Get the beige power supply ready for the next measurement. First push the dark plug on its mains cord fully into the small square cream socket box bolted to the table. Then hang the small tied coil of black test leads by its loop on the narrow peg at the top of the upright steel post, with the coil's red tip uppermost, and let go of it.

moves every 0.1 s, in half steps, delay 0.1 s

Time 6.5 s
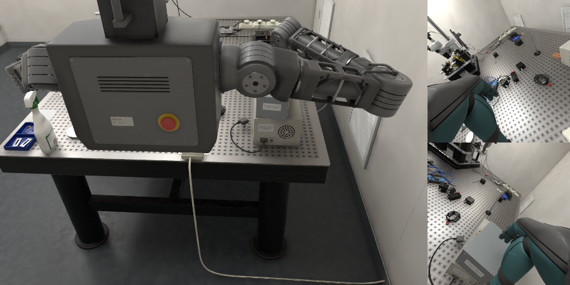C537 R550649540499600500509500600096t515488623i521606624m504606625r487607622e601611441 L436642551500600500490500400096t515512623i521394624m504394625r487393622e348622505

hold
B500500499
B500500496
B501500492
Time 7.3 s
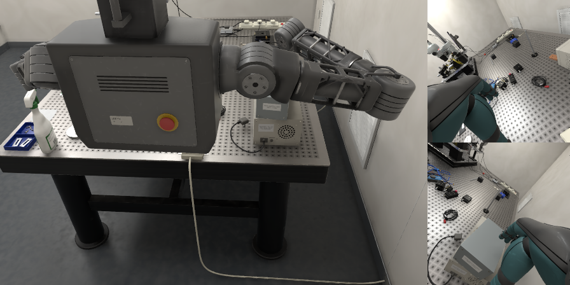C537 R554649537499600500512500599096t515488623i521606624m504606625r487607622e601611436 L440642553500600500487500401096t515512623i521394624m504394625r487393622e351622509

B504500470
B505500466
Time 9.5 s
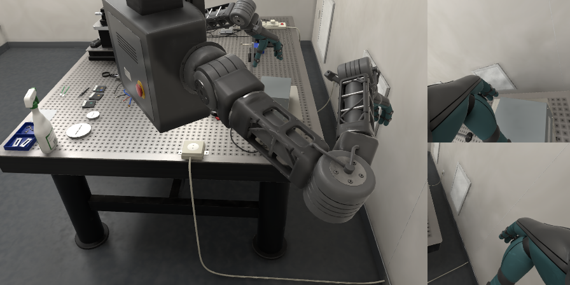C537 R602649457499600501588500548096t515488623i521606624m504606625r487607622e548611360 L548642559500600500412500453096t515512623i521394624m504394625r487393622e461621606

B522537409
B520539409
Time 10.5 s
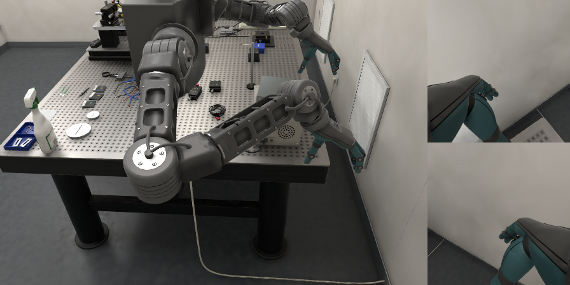C537 R567649420500600501599500484096t515488623i521606624m504606625r487607622e464611377 L587642533500600500401500517096t515512623i521394624m504394625r487393622e547622624

B495540411
B492538412
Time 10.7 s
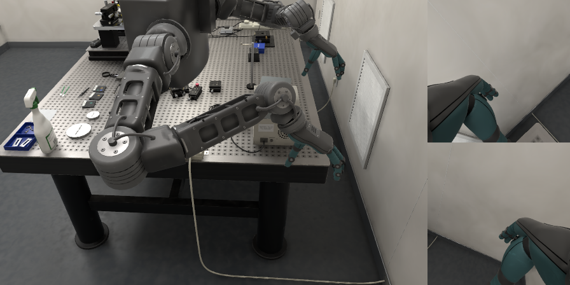C537 R554649416500600501596500471096t515488623i521606624m504606625r487607622e446611387 L588642526500600500404500530096t515512623i521394624m504394625r487393622e560622621

B490535413
B489533414
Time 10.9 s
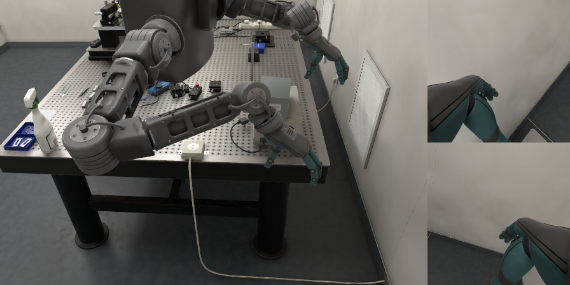C537 R540649414500600501591500459096t515488623i521606624m504606625r487607622e429611399 L588642519500600500409500541096t515512623i521394624m504394625r487393622e572621617

B488530416
B487527419
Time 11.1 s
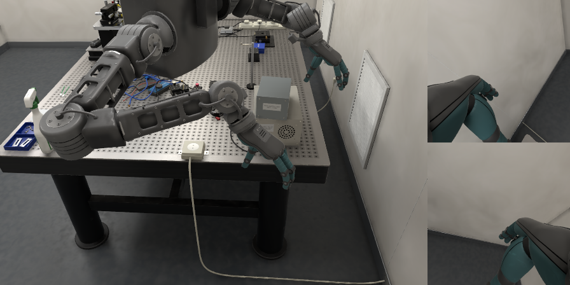C537 R525649413501600501586500448096t515488623i521606624m504606625r487607622e414611412 L585642512500600500415500552096t515512623i521394624m504394625r487393622e582622610

B486524421
B486522423
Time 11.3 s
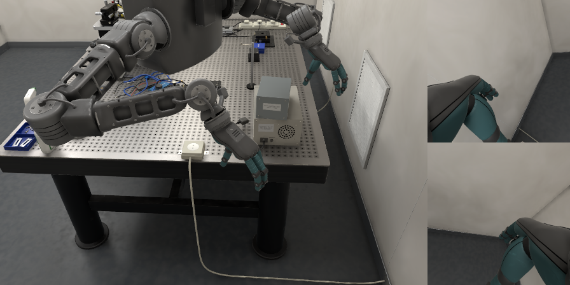C537 R510649414501600501579500439096t515488623i521606624m504606625r487607622e399611425 L582642504500600500422500562096t515512623i521394624m504394625r487393622e590621603

B486519425
B486516428
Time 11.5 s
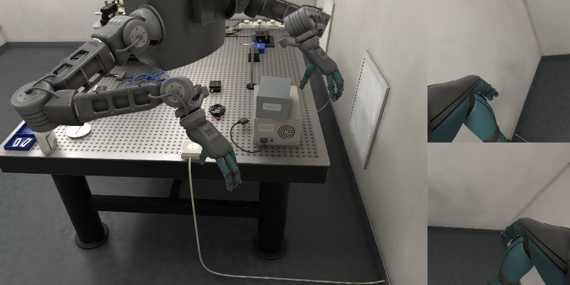C537 R495649416501600501572500430096t515488623i521606624m504606625r487607622e386611439 L576642497500600500429500570096t515512623i521394624m504394625r487393622e596622595

B487514431
B488512434
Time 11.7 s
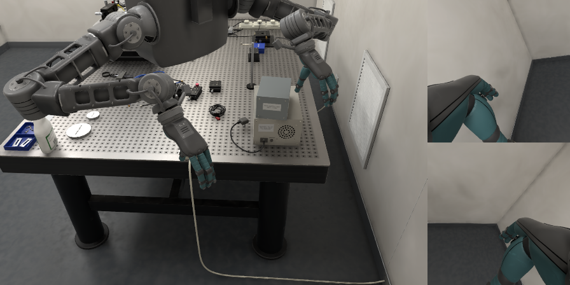C537 R481649418501600501564500423096t515488623i521606624m504606625r487607622e375611453 L570642491500600500437500577096t515512623i521394624m504394625r487393622e599621586

B489510438
B490508441
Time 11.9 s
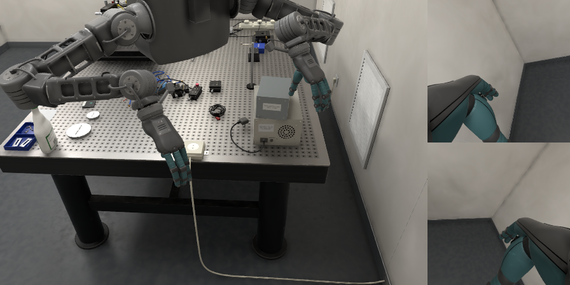C537 R468649422501600501556500417096t515488623i521606624m504606625r487607622e366611466 L564642485500600500444500583096t515512623i521394624m504394625r487393622e602622577

B491507444
B493506448
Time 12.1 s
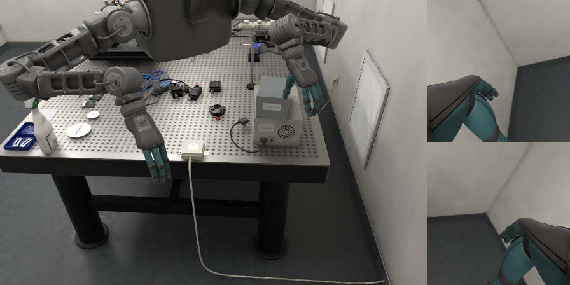C537 R456649425501600501549500413096t515488623i521606624m504606625r487607622e358611478 L557642480500600500452500588096t515512623i521394624m504394625r487393622e603622568

B494504451
B494503455
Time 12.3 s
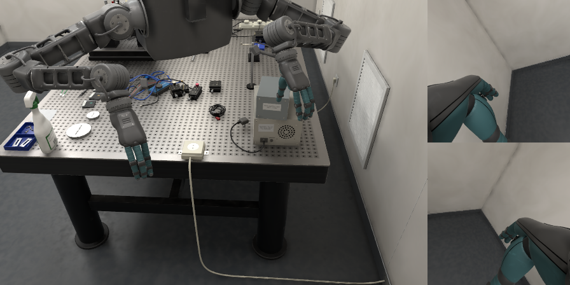C537 R445649429501600501542500409096t515488623i521606624m504606625r487607622e352611489 L550642476500600500459500591096t515512623i521394624m504394625r487393622e603622560

B495502459
B496502463
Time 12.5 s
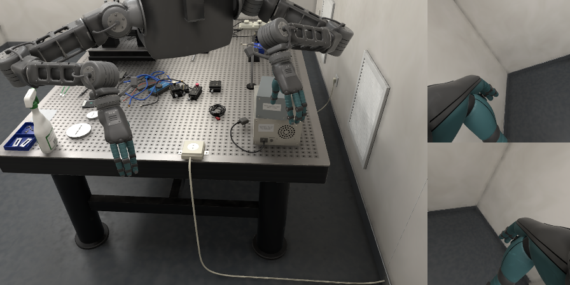C537 R436649432501600500536500407096t515488623i521606624m504606625r487607622e347611499 L544642472500600500465500594096t515512623i521394624m504394625r487393622e602622553

B497502467
B497501471
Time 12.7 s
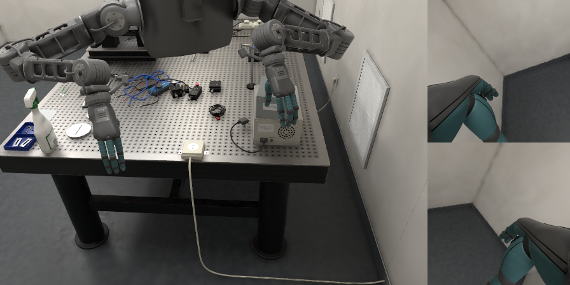C537 R429649435501600500531500405096t515488623i521606624m504606625r487607622e344611506 L539642470500600500470500595096t515512623i521394624m504394625r487393622e601622546

B498501476
B498501480
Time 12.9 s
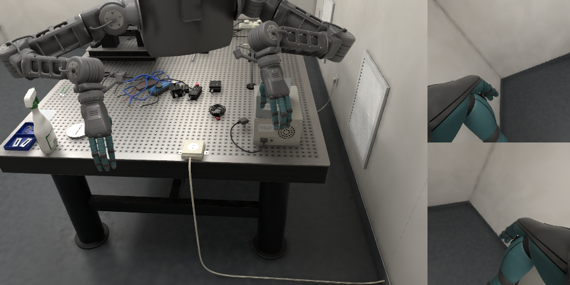C537 R423649437501600500527500404096t515488623i521606624m504606625r487607622e341611513 L535642467500600500474500597096t515512623i521394624m504394625r487393622e600622542

B499500484
B499500488
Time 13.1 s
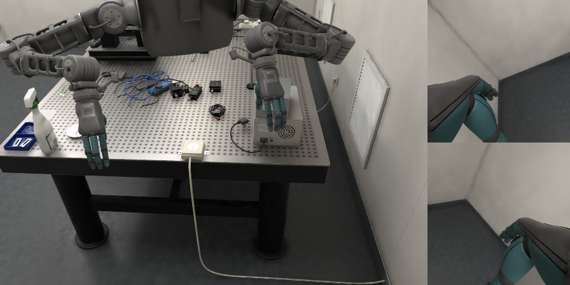C537 R420649439501600500524500403096t515488623i521606624m504606625r487607622e340611517 L532642466500600500477500597096t515512623i521394624m504394625r487393622e600622538

B500500493
hold
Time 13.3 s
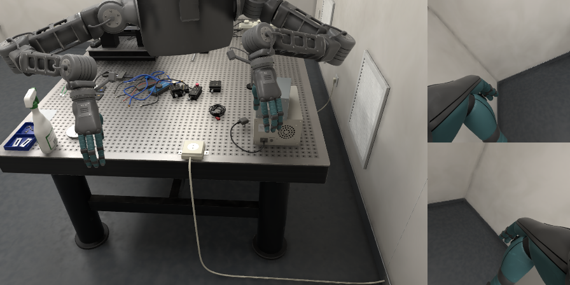C537 R417649441501600500522500402096t515488623i521606624m504606625r487607622e339611520 L529642465500600500479500598096t515512623i521394624m504394625r487393622e599622536

hold
hold
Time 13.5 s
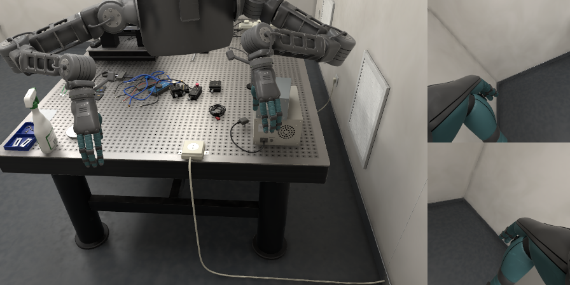C537 R416649441501600500522500402096t515488623i521606624m504606625r487607622e338611520 L529642465500600500479500598096t515512623i521394624m504394625r487393622e599622535

hold
hold
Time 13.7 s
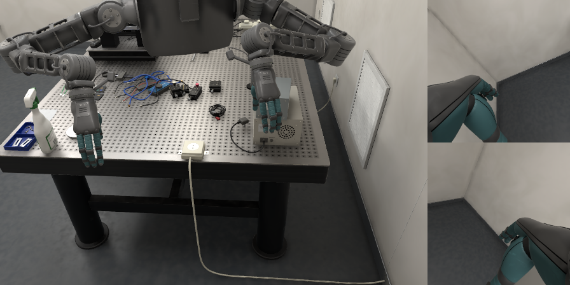C537 R416649441501600500522500402096t515488623i521606624m504606625r487607622e338611520 L529642464500600500479500598096t515512623i521394624m504394625r487393622e599622535

hold
B497501500
B488504500
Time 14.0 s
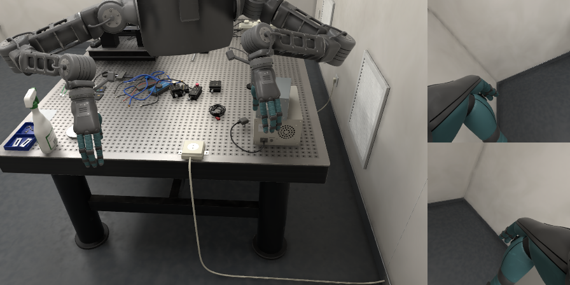C537 R416649441501600500522500402096t515488623i521606624m504606625r487607622e338611520 L529642465500600500479500598096t515512623i521394624m504394625r487393622e599622535

B475508500
B461512500
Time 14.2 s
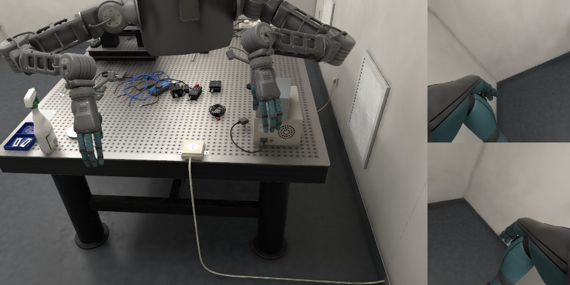C537 R416649442501600500522500402096t515488623i521606624m504606625r487607622e339611522 L529642466500600500479500598096t515512623i521394624m504394625r487393622e599622537

B450516500
B443519501
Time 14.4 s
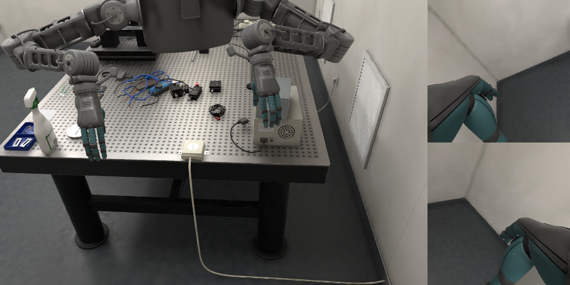C537 R417649450501600500522500402096t515488623i521606624m504606625r487607622e339611529 L530642473500600500479500598096t515512623i521394624m504394625r487393622e599622545

B439520501
B437519500
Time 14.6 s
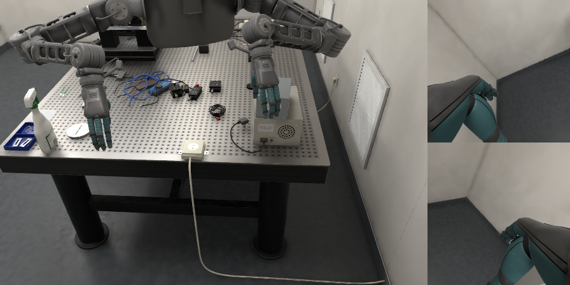C537 R418649462501600500522500402096t515488623i521606624m504606625r487607622e340611541 L531642486500600500479500598096t515512623i521394624m504394625r487393622e601622557

B439519500
B445518500
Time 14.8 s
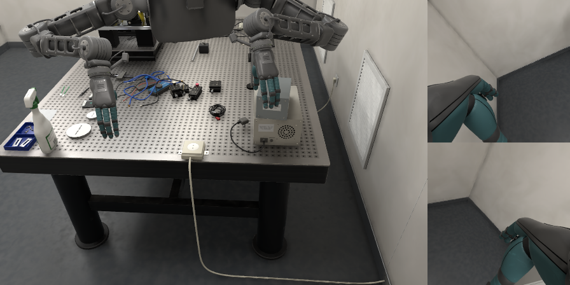C537 R420649475501600500522500402096t515488623i521606624m504606625r487607622e341611555 L533642499500600500479500598096t515512623i521394624m504394625r487393622e602622570

B454515501
B465511500
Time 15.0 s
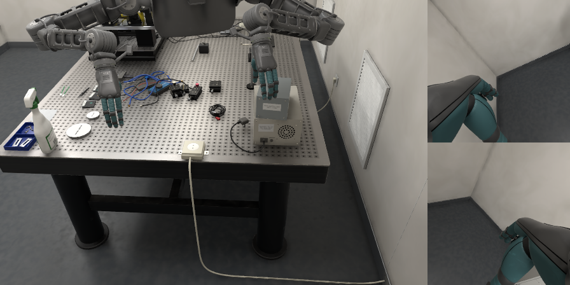C537 R421649488501600501522500402096t515488623i521606624m504606625r487607622e343611567 L534642512500600500479500598096t515512623i521394624m504394625r487393622e603622583

B478507500
hold
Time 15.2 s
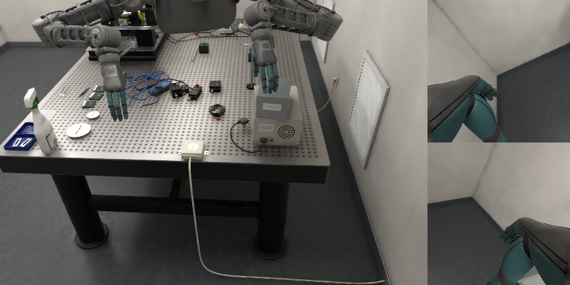C537 R422649497501600500522500402096t515488623i521606624m504606625r487607622e343611575 L534642521500600500479500598096t515512623i521394624m504394625r487393622e604622591

hold
hold
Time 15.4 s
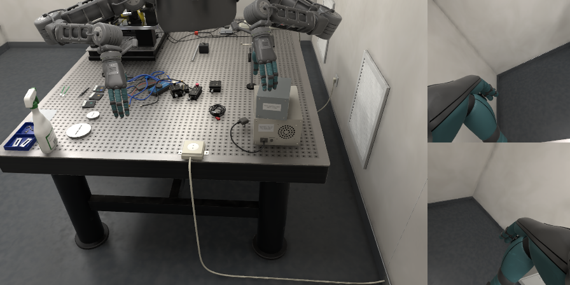C537 R422649500501600500522500402096t515488623i521606624m504606625r487607622e344611578 L535642524500600500479500598096t515512623i521394624m504394625r487393622e604622594

hold
hold
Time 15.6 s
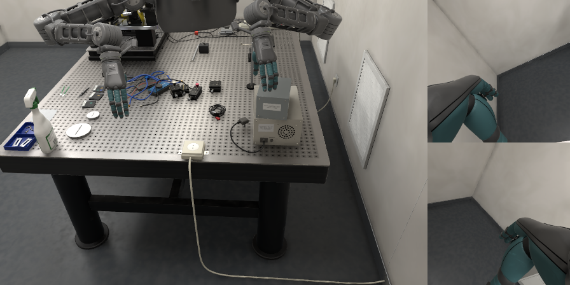C537 R422649498501600500522500402096t515488623i521606624m504606625r487607622e344611578 L535642522500600500479500598096t515512623i521394624m504394625r487393622e604622593

hold
R500502500t500501500i500499500m500499500r500499500
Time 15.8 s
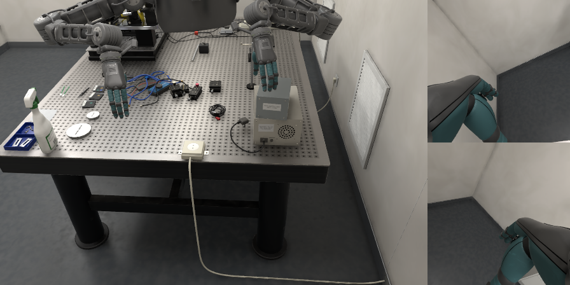C537 R422649498501600500522500402096t515488623i521606624m504606625r487607622e344611578 L535642522500600500479500598096t515512623i521394624m504394625r487393622e604622593

R508516507t500512501i500488501m500488500r500488500
R519536515500498500500t500511501i500487501
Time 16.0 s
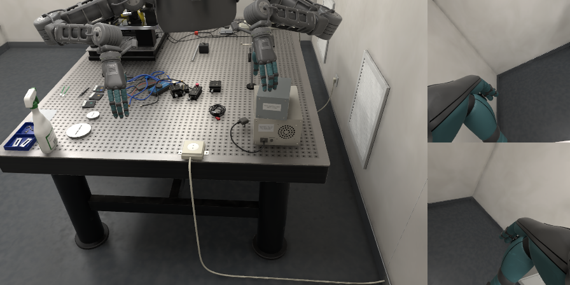C537 R422649498501600500522500402096t515488623i521605624m504606625r487607622e344611578 L535642522500600500479500598096t515512623i521394624m504394625r487393622e604622593

R532564528501496497500t500515501i500487501m500488500r500489500
R543584536501494497500t500511500i500490500m500488500r500489500
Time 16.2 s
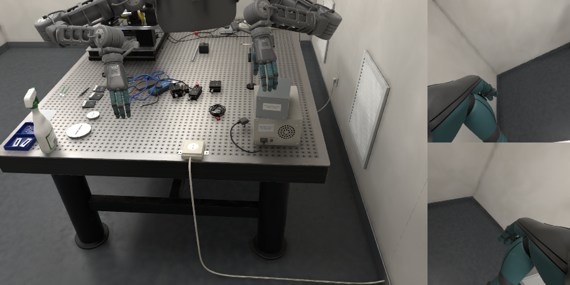C537 R423652500501600500522500402084t515497624i521595625m504597625r488597622e344613578 L535642522500600500479500598096t515512623i521394624m504394625r487393622e604622593

R551594544501494497500t500516501i500492501m500496500r500493500
R558594547503494496500t500504500i500498500m500497500r500497500
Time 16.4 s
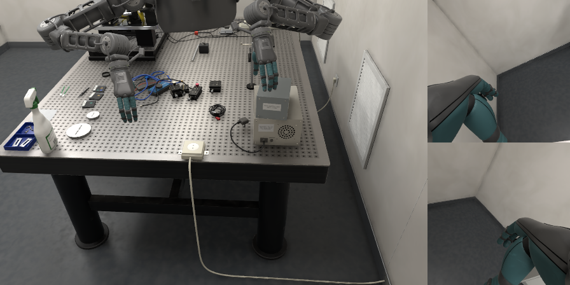C537 R428661504502600501524500403071t515504625i521589626m504591625r488592622e345617579 L534642522500600500479500598096t515512623i521394624m504394625r487393622e604622593

R562590552502494495500t501516499i500493500m500495500r500498500
R566584554502492495500t502532493i499482498m500488499r500498500
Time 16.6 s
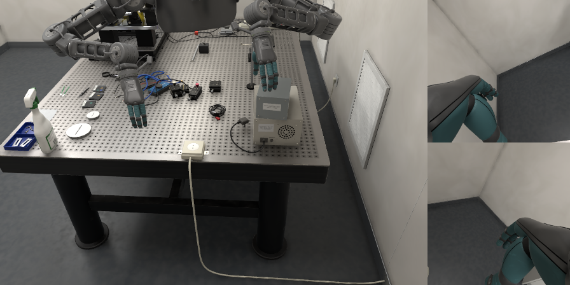C537 R433670508503600502526501403060t515512625i521585626m504589625r488588622e348625580 L535642523500600500479500598096t515512623i521394624m504394625r487393622e604622593

R571578560500492496500t500502500i500499500m500498500
R575570563501492497500t499485501i500507500
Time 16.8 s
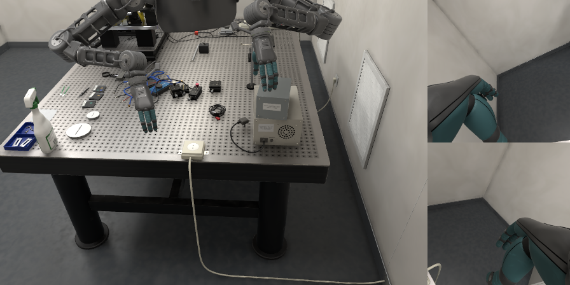C537 R440679514505600502529501404042t516523624i521579626m504583625r488587622e351632582 L535642523500600500479500598096t515512623i521394624m504394625r487393622e604622593

R579560568503492496500
R582552568502492495500
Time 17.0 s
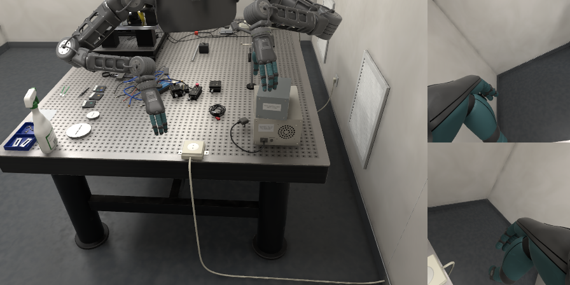C537 R448686521506600502531501405046t515521624i521581626m504584625r488586622e355639584 L535642523500600500479500598096t515512623i521394624m504394625r487393622e604622593

R584544572502490495500
R587538575502490495500
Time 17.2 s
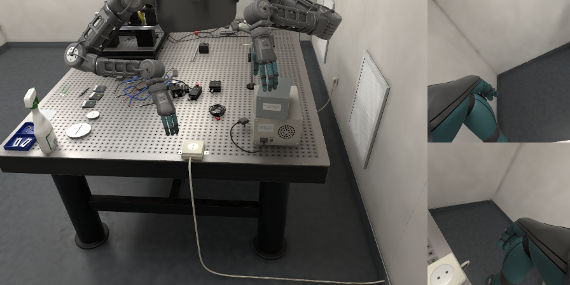C537 R457692528507600503534501406060t515510625i521585626m504585625r488586622e361646587 L535642522500600500479500598096t515512623i521394624m504394625r487393622e604622593

R587532575503492496500
R589530574503492496500e561550523
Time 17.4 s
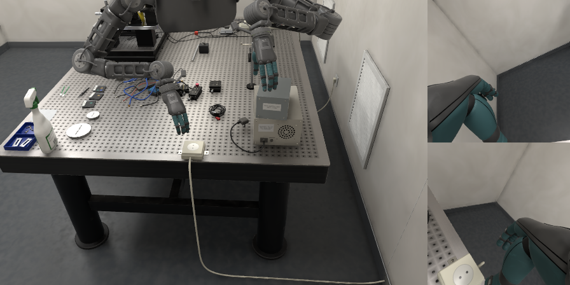C537 R466695535509600504538501407061t515509625i521585626m504585625r488586622e366652590 L535642523500600500479500598096t515512623i521394624m504394625r487393622e604622593

R590528576502492495500e561544523
R589528574502492495500e562542525
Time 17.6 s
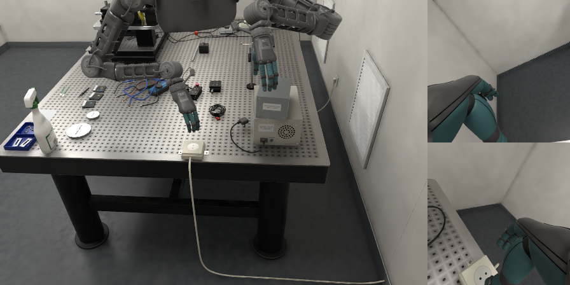C537 R475698543510599505540501408061t515509625i521585626m504585625r488586622e373658592 L535642523500600500479500598096t515512623i521394624m504394625r487393622e604621593

R588528576502492495500
R590528576503492496500
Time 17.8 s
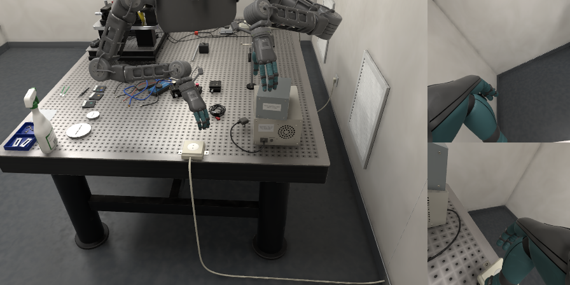C537 R484701551512599506543500410061t515509625i521586626m504585625r488586622e379662595 L535642522500600500479500598096t515512623i521394624m504394625r487393622e604621593

R590528576503492496500
R590528576503494496500
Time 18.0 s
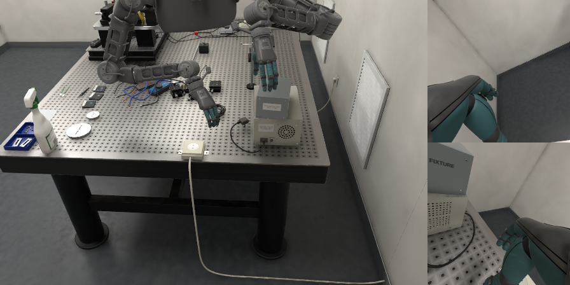C537 R493704559513599507545501411061t515509625i521586626m504585625r488586622e386666598 L535642523500600500479500598096t515512623i521394624m504394625r487393622e604622593

R588528576500494496500e569522530
R587528575501496497500e570518527
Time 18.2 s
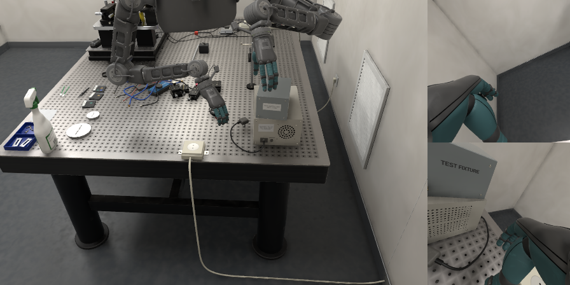C537 R503707567514599508547501412061t515509625i521586626m504585625r488586622e394669602 L535642522500600500479500598096t515512623i521394624m504394625r487393622e604622593

R578526566501498497500
R566520554
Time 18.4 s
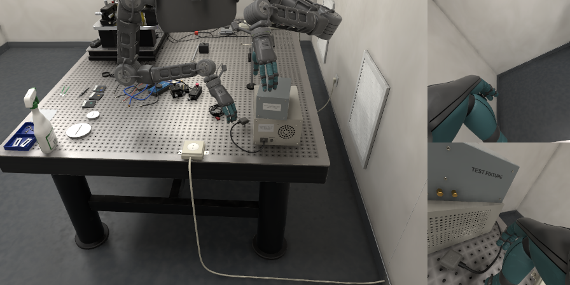C537 R512710574515599508549500413061t515509625i521586626m504585625r488586622e401671605 L535642523500600500479500598096t515512623i521394624m504394625r487393622e604622593

R543514536
R524508521
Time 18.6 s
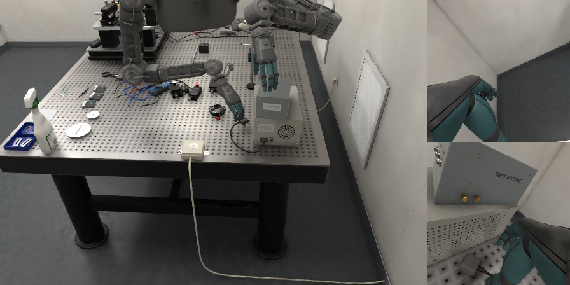C537 R519712580515598508549500413061t515509625i521586626m504585625r488586622e408672608 L535642523500600500479500598096t515512623i521394624m504394625r487393622e604621593

R509504509
hold
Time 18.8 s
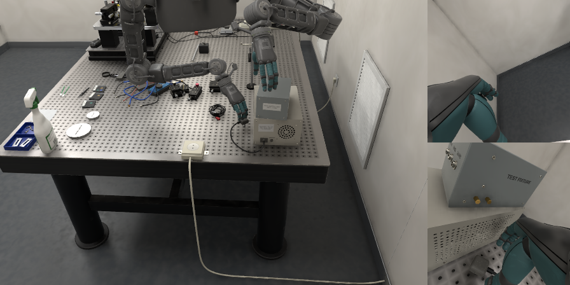C537 R522712583515598509549500413061t515509625i521586626m504585625r488586622e410672609 L535642523500600500479500598096t515512623i521394624m504394625r487393622e604622593

R500500500
hold
hold
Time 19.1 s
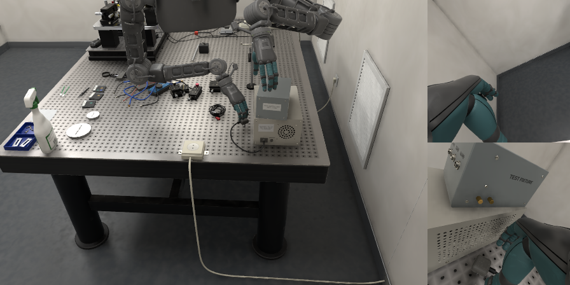C537 R522713583515598509549500413061t515509625i521586626m504585625r488586622e411672609 L535642523500600500479500598096t515512623i521394624m504394625r487393622e604622593

hold
hold
R499500498
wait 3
R505510502500498500500t500504500i500496500m500496500r500496500
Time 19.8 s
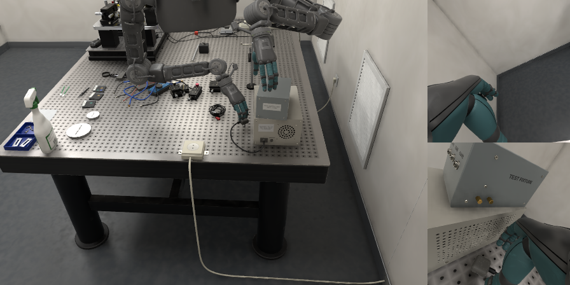C537 R522713583515598509549500413061t515509625i521586626m504585625r488586622e411672609 L535642523500600500479500598096t515512623i521394624m504394625r487393622e604622593

R512520505
R518536509500498500500
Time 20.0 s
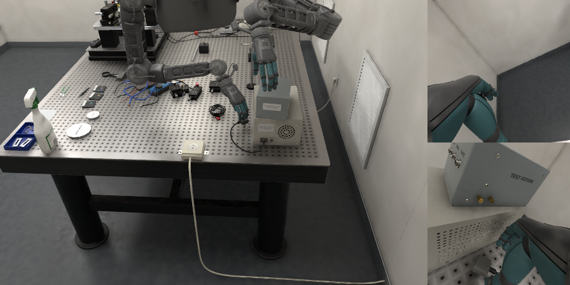C537 R523714583515598509550500413058t515510625i521584626m504584625r488584622e411672609 L535642523500600500479500598096t515512623i521394624m504394625r487393622e604622593

R520544512500498500500t501510499i500496499m500497499
R514542511t500499500i500500499m500499500
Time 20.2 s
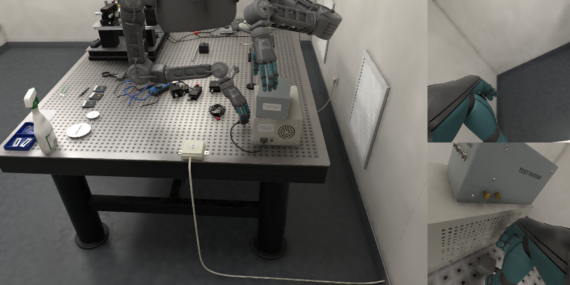C537 R525718584515598509550500414054t515512625i521582626m504582625r488582622e412672609 L535642523500600500479500598096t515512623i521394624m504394625r487393622e604622593

R507532505t500498500
R503522501i500501500e504500494
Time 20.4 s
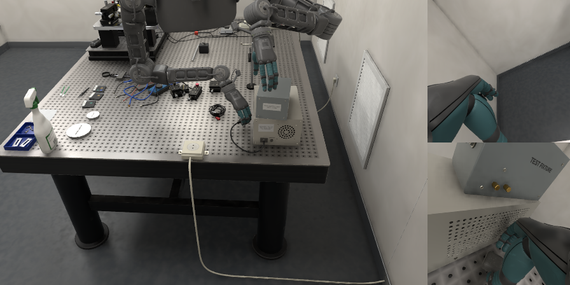C537 R526722585515598509551500414050t515515624i521580625m504581625r488582622e414673610 L535642523500600500479500598096t515512623i521394624m504394625r487393622e604622593

R502514499
hold
